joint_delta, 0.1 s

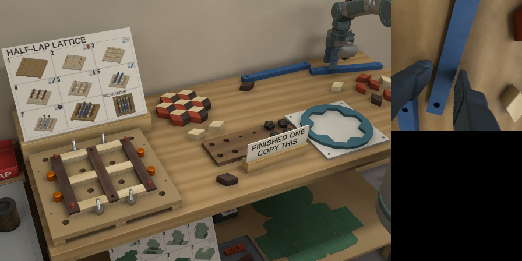R joints 12 73 47 0 60 -90, 763 -159 41, 0 -1 -100, -98 21 0, 37. Torso joints 298. Base. Camera -663 1147 1077, 72 -34 -60, -41 -91 2

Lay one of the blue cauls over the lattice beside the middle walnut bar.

R500506497498497501500 B500500500
